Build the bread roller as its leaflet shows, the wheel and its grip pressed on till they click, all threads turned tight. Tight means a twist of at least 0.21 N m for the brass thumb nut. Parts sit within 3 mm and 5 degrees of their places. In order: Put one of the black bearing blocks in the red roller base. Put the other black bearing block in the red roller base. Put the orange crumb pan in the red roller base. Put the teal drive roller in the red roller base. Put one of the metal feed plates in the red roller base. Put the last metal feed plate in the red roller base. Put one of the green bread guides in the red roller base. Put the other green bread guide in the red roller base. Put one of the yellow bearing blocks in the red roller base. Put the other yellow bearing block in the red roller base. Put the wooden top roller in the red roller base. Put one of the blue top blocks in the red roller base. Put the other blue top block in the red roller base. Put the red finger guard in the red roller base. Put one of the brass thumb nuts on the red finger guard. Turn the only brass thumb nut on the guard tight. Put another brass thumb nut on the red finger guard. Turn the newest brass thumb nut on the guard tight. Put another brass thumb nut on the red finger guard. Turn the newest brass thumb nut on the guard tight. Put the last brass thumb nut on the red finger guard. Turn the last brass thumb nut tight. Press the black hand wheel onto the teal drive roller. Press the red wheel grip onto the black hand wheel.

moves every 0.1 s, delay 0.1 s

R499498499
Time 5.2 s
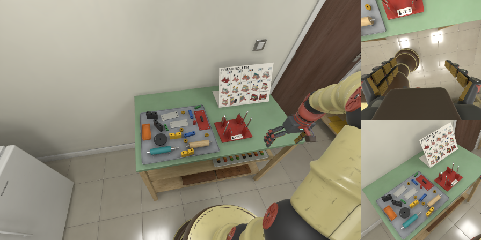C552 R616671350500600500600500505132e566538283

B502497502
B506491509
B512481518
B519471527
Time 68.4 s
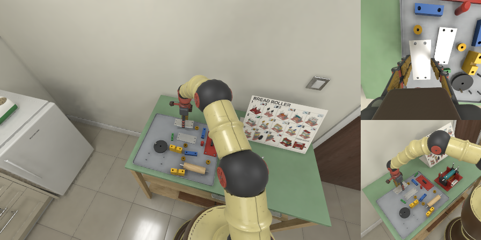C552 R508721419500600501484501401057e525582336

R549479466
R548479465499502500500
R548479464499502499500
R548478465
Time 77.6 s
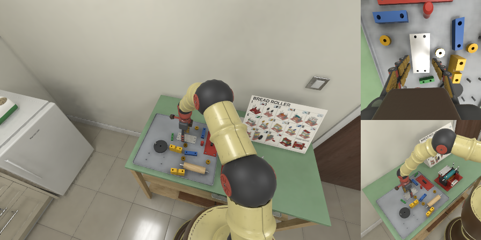C552 R504733401500600500472500404067e520583334

R502509499500500501460
R501507499501500500460
R500503499
hold
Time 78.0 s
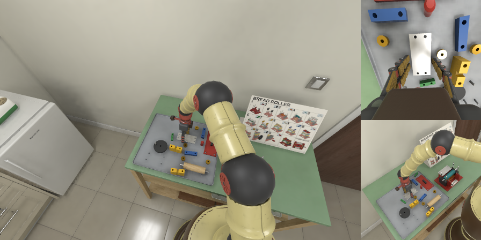C552 R504736401500600500472500404062e520585335

R501498499500500500460
R502498499500500501490
R502498499500500501490
R501498499500500500490
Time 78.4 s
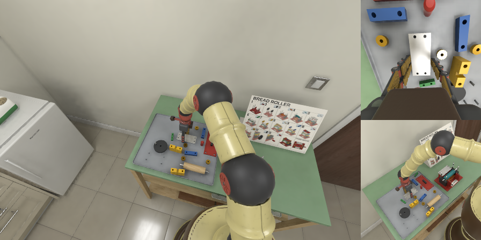C552 R504736401499600501472500404057e520585335

hold
hold
hold
hold
R501490499
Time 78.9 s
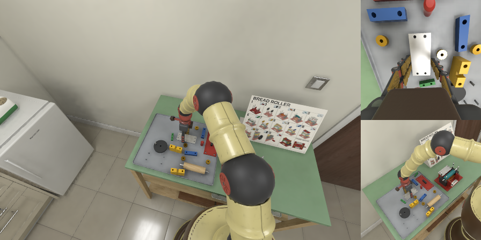C552 R504736401500600500472500404057e520585335

R502480498
R503466497
R508457493
R518455485
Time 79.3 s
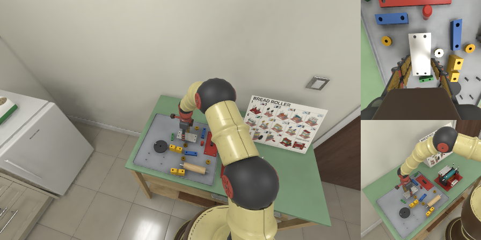C552 R505726400500600501472501404057e522577330

R529459475
R536463468
R538464467
R538466467
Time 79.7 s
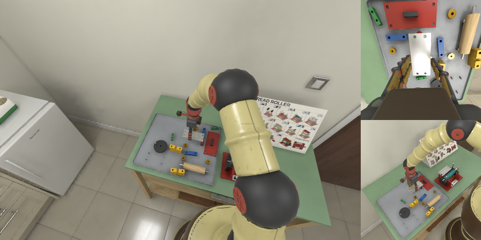C552 R517711389499600501472501404057e530562319

R539469467
R540472466
R542475464
R543478463499499499500
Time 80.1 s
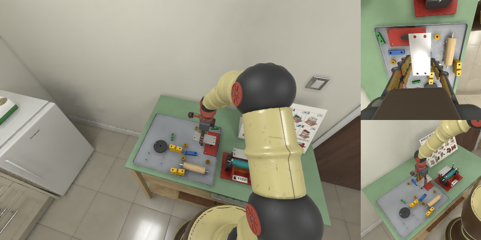C552 R533700376499600501472501404057e538551305

R544482462
R544485461
R545487461
R545488461
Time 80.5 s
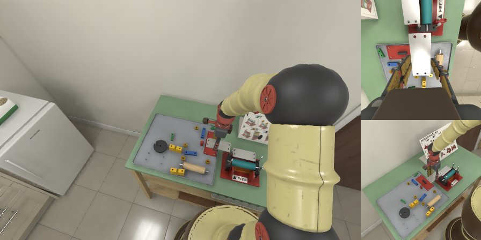C552 R549694361499600501473501404057e545544292

R545489461
R545489461499499499500
R545489462
R544490462
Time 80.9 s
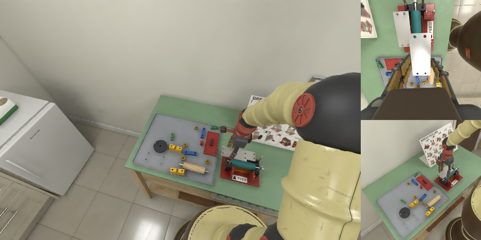C552 R567690346499600501474501403057e550540281

R541493464
R529504474
R515515486
R505517495
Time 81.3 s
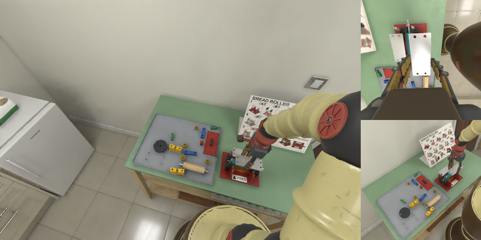C552 R578691336499600501474501404057e553539278

R501512500
R500504499
hold
hold
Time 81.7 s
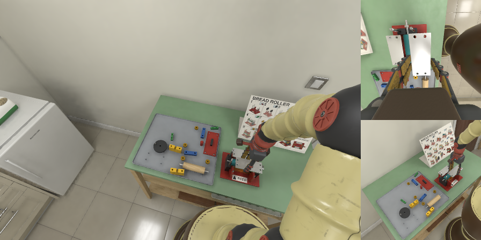C552 R579695335500600500474500403057e554540278

hold
hold
R500499500
hold
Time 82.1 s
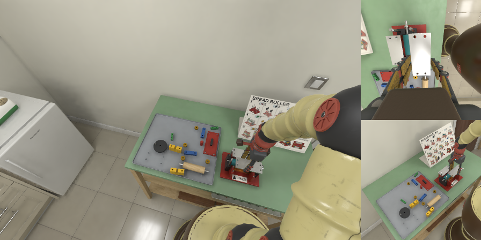C552 R579695335500600500474500403057e554541279

R499499499
R499499499
hold
hold
hold
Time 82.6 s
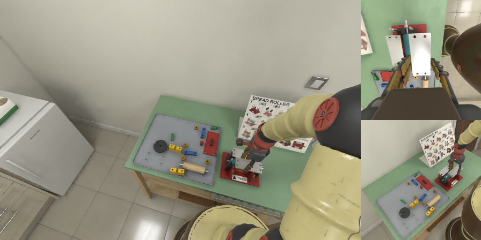C552 R578695335500600500474500403057e555541279

R500506499
R500515498
R500525498500499500500
R500529499
R500526499
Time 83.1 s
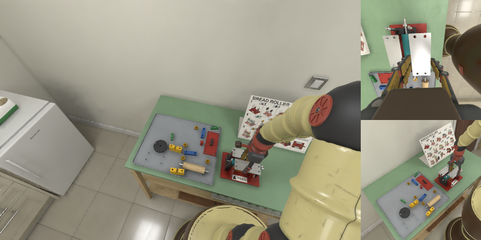C552 R579703335500600500475500403057e558545287

R500519499
R500512498
R500508498
R500506499
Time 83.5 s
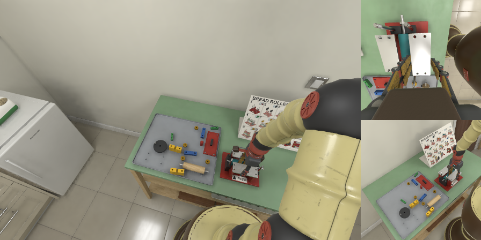C552 R579711335500600500475500403057e560549291

R499506499
R499508499
R500508499501500500510
R500508499
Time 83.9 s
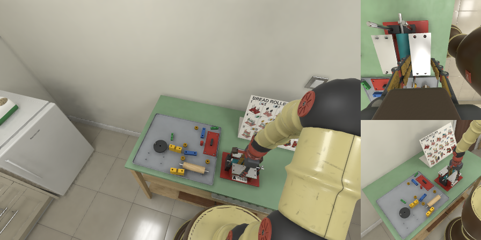C552 R578715335500600500475500403057e561551294

R500506499
hold
R500500499
hold
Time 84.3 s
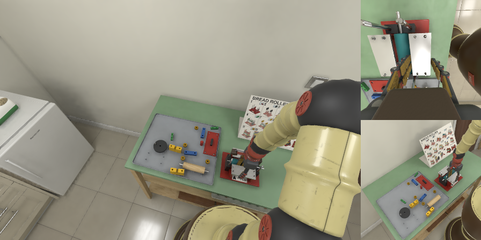C552 R579717335500600501475501403065e561552295

hold
hold
hold
R500491499
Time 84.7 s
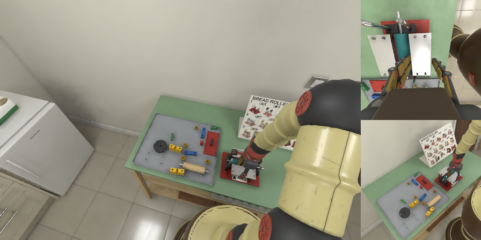C552 R579717335500600501475501403066e562552295

R500480499
R500464499
R498454500500499500461
R490452505499496500500
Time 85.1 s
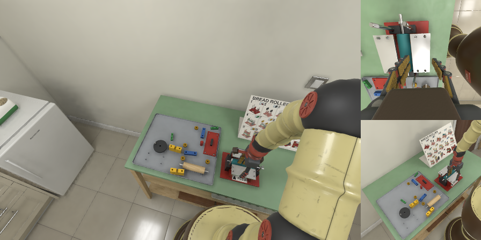C552 R579708335500600501475501403067e557545286

R480458512499491500500
R469473520499485500500
R463487525500482500500
R460495527500480501500
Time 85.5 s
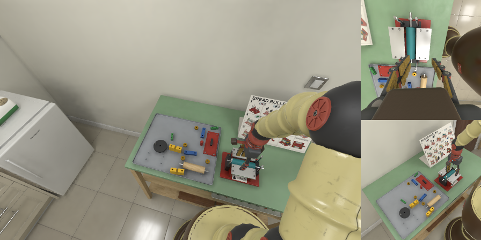C552 R570694342501600501489501401058e551541282

R460496527500480501500
R460498526500480501500
R460500526500480501500
R460503525500480501500
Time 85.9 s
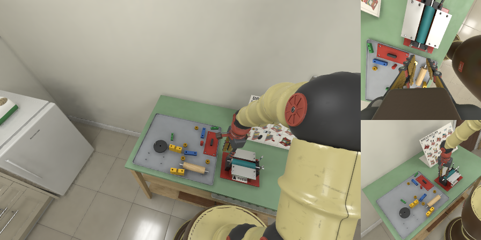C552 R555693352501600500516500401028e545542288

R461505526500480501500
R461508526500480501500
R462511525501480502500
R462513525501480502500
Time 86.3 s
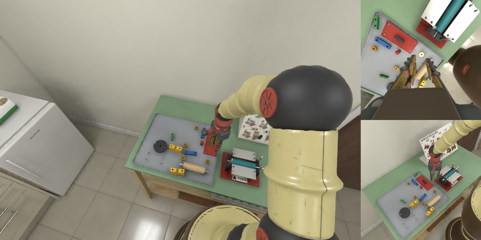C552 R539696363501600500542499409028e539546297

R463515524501480501500
R463516525500480501500
R463517524500480501500
R463517525501480501500
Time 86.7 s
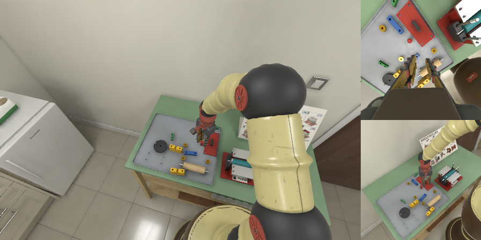C552 R525702373501600499565499424028e532553308

R463517525501480501500
R464517525501480501500
R464517524501480501500
R464518524501480501500
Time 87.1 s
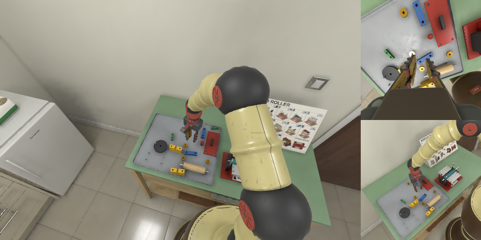C552 R510709383501600500583499445028e524562317

R463518524500479501500
R463517525500479501500
R463517525501480501500
R464518523501481501500
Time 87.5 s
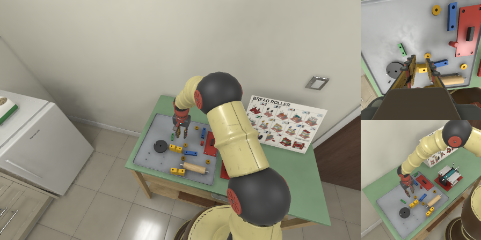C552 R496717393501600499595499470028e516572325

R467519522501482501500
R477522515501487501500
R489524507501493501500
R498519501
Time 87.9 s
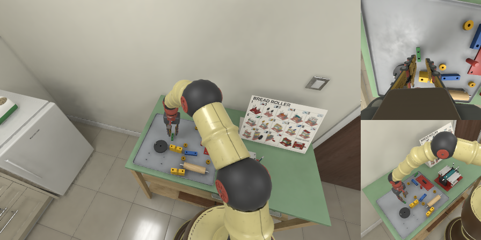C552 R485726401501600499600499491028e510583331

R501511499
hold
R500500499
hold
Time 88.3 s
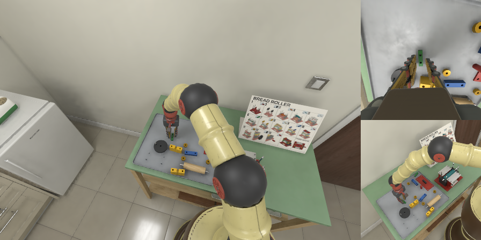C552 R484730401500600500600500492028e510585332

hold
hold
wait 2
R502497498
R503497498
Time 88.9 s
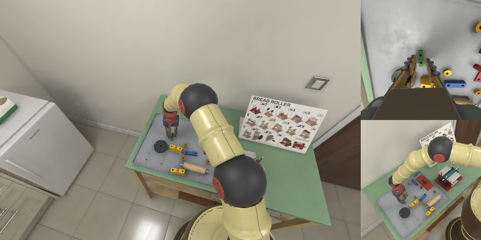C552 R484730401500600500600500492028e510585332

hold
hold
hold
R500505498
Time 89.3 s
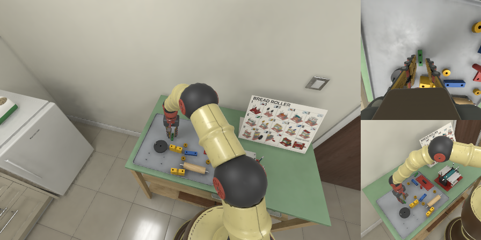C552 R484730401500600500600500492028e510584332

R499512498500499500472
R500516498
R500512500
R501506499
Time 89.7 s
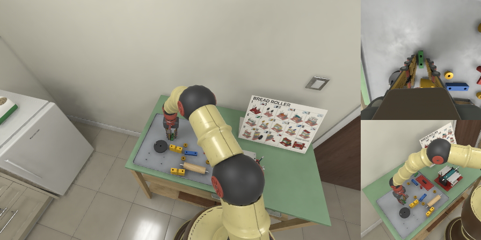C552 R484736401500600500600500493028e509589334

hold
hold
hold
hold
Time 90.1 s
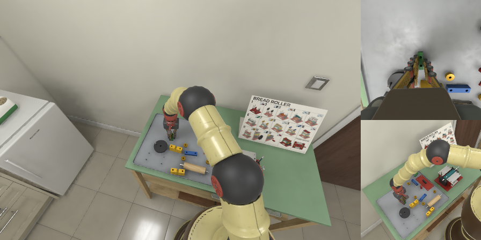C552 R484736401500600500600500493013e509589334

hold
hold
R501490499
R502479498
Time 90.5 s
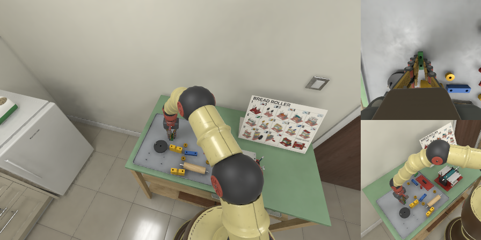C552 R484736401500600500600500493012e509588334

R505465496
R512459491500501500500
R526463481500502500500
R539472471499503500500
